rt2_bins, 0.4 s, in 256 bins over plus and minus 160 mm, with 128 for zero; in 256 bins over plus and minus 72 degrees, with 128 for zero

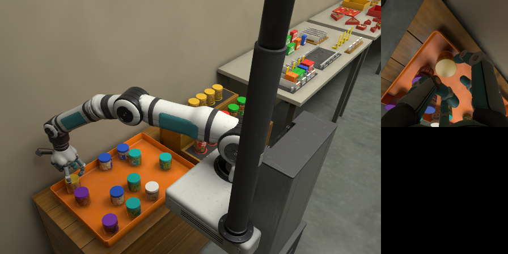R 737 221 114, 0 0 -100, -19 -98 0, 63, tips 0 28 100, 42 -14 146, 27 36 147, -27 37 147, -43 -14 147. Base. Camera -275 656 1141, 50 -62 -61, -76 -65 4

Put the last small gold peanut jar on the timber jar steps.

0 127 123 101 128 128 123 153 128 128 128 128 128 128 128 128 128 128 128 128 128 128 128 128 128 128
